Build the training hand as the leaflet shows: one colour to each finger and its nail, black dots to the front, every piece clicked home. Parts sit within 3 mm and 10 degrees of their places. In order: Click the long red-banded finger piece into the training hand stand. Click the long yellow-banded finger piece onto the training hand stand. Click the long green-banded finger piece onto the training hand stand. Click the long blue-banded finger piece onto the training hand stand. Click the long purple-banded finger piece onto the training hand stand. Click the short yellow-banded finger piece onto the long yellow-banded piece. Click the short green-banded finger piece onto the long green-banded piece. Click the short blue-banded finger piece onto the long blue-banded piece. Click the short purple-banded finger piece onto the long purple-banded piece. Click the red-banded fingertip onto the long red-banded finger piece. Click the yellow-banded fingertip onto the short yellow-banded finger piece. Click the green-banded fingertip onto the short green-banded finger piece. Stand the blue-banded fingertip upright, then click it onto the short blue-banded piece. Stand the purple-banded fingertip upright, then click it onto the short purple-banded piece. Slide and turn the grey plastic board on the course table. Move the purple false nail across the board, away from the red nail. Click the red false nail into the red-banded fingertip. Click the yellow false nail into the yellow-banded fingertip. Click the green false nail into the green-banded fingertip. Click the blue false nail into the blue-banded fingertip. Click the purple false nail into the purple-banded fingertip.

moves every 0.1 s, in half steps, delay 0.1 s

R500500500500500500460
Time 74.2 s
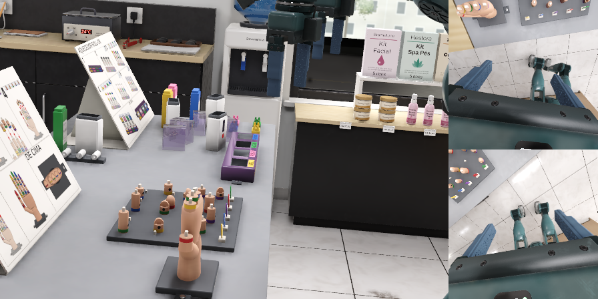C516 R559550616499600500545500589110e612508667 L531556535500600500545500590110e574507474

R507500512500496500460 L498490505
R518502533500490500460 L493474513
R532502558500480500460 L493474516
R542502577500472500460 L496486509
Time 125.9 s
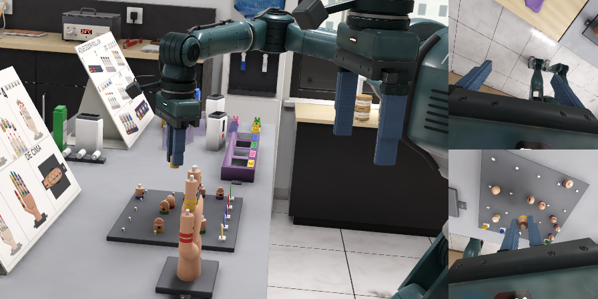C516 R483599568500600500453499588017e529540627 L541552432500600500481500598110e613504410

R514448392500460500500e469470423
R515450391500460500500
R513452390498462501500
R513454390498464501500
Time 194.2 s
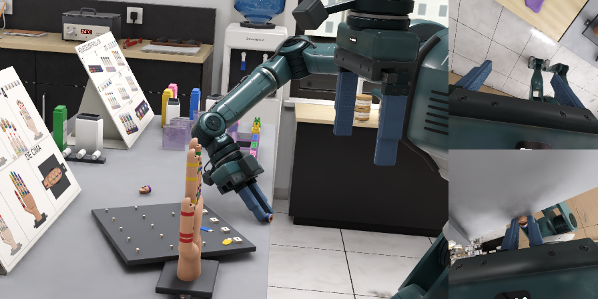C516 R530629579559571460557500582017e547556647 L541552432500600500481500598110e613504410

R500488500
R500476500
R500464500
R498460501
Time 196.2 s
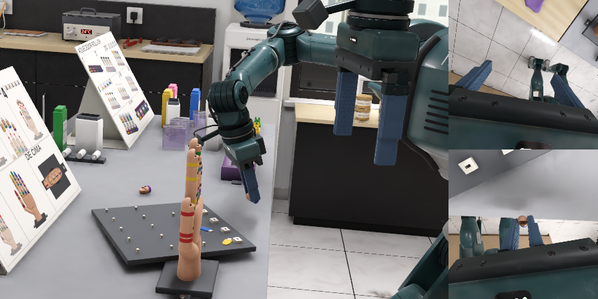C516 R522619580526596508470500595017e540548641 L541552432500600500481500598110e613504410

R484504495483444528500
R485504494482444526500
R487504493479444525500e531498527
R486504492476444522500
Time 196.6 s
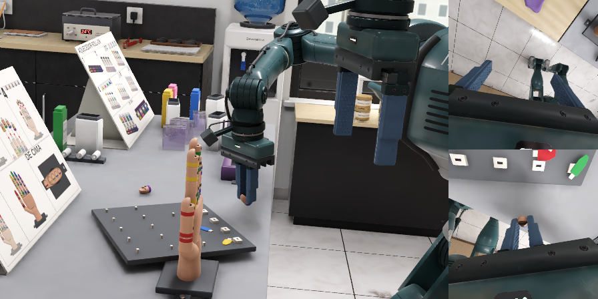C516 R519620579503600503433500574017e544548645 L541552432500600500481500598110e613504410

R488502491474444519500
R490502490473442517500
R492502489470442516500
R493502488467444511500
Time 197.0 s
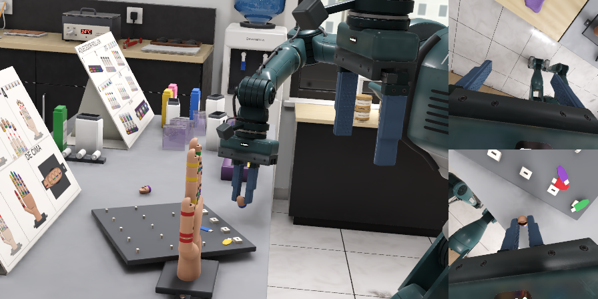C516 R516621577492597479406500535017e555549653 L541552432500600501481500598110e613504410

R494502489467444507500
R496502489468442504500
R496500489467442502500
R499500489467444498500
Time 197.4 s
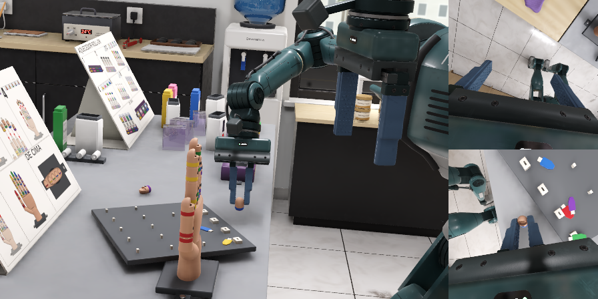C516 R516621575501591458400501499017e559550655 L541552432500600500481500598110e613504410

R500502491468442495500
R501502493468442492500
R502504495469446490500e454516470
R502512495476456490500
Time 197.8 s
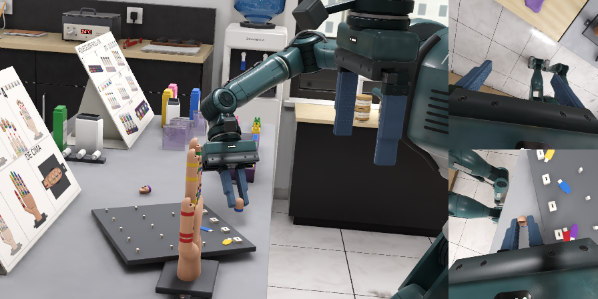C516 R515621573527578443409501458017e555553653 L541552432500600500481500598110e613504410

R498518496484470493500
R499516498493484495500
R500506500
hold
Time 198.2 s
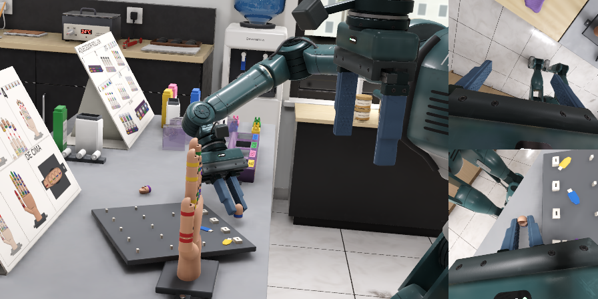C516 R515624572542570442419500442017e547557647 L541552432500600500481500598110e613504410

R500500500501500502500
R500500500
hold
R500502500
R500508500
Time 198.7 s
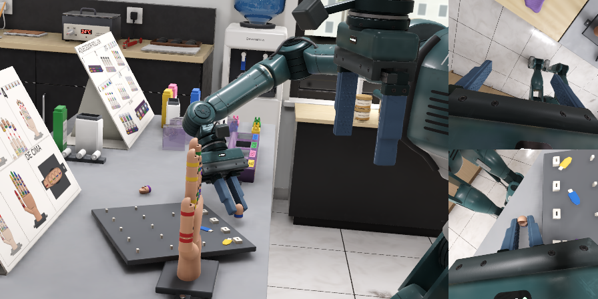C516 R515624572541571443419500442017e547557647 L541552432500600500481500598110e613504410

R500514500
R500516500
R500514500
R500510500
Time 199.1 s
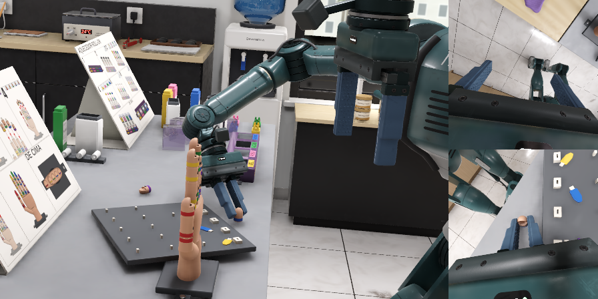C516 R515627572541571442419500442017e547558647 L541552432500600500481500598110e613504410

R500506500
R500504500
hold
hold
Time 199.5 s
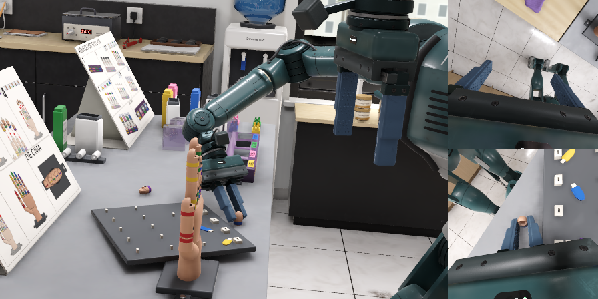C516 R515628572541571443419500442017e547558646 L541552432500600500481500598110e613504410

hold
hold
R500502500
hold
hold
R500502500500500500511
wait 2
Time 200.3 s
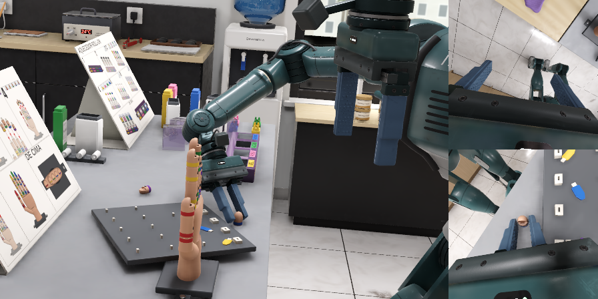C516 R515629572541571442419500442026e547558646 L541552432500600500481500598110e613504410

hold
R500486500500498500500
R500462500
R501456502506484506500
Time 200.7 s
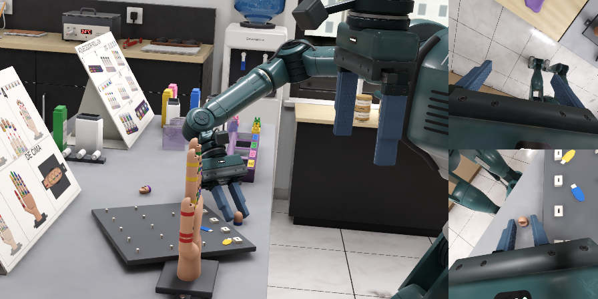C516 R515627572542571443419500441028e547558646 L541552432500600500481500598110e613504410

R505472504514462513500e474476482
R506490506521448518500
R504494507521444522500
R504496507517442527500
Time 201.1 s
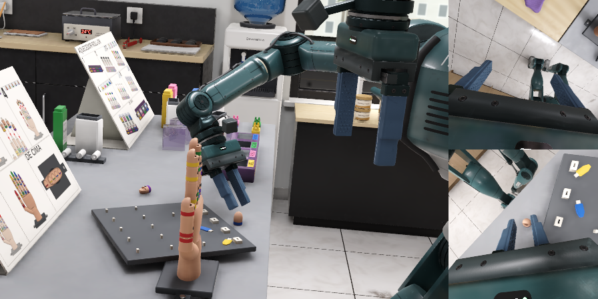C516 R516621573547581464439500421028e543554644 L541552431500600500481500598110e613505410

R501498506515442528500
R497498504511444528500
R496500502509444529500e485482485
R498498501506444531500
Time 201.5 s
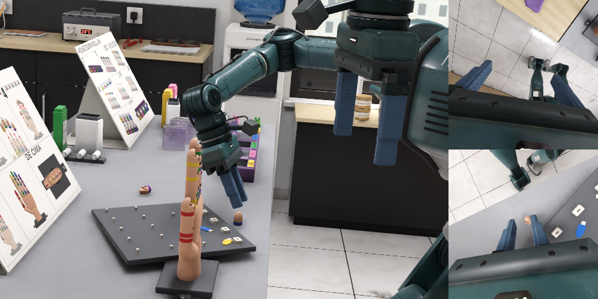C516 R516621574535593493482500402028e538550638 L541552432500600500481500598110e613504410

R499498498501444531500
R498500496498444530500
R497500495496442530500
R498502492492446527500
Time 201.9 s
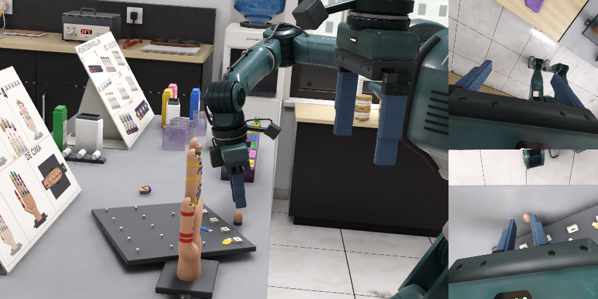C516 R516621574516599503519500402028e538549639 L541552432500600500481500598110e613504410

R499506489490454524500e512496514
R501508493493468516500
R501504497498484508500
R502502499499496503500
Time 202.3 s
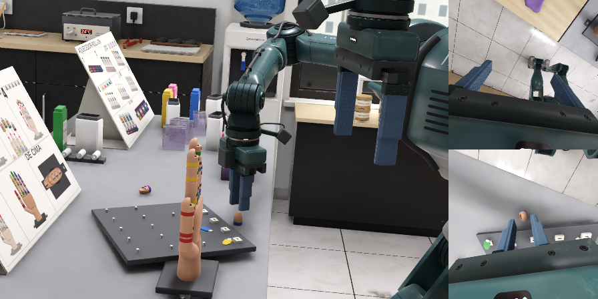C516 R516622572500600500547500412028e540548641 L541552432500600500481500598110e613504410

hold
hold
R498518501500506500500
R498534501500508500500
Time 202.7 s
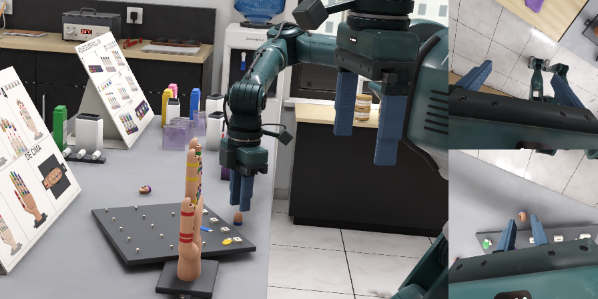C516 R516622572500600500547500412028e540548641 L541552432500600500481500598110e613504410

R500540500
R500534500
R500520500
hold
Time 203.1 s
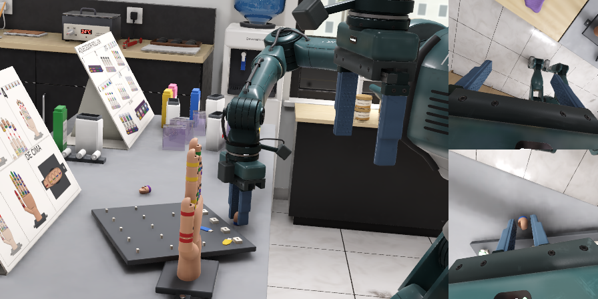C516 R516630572500600500544500410028e539551640 L541552432500600500481500598110e613504410

hold
hold
R500500500500500500472
hold
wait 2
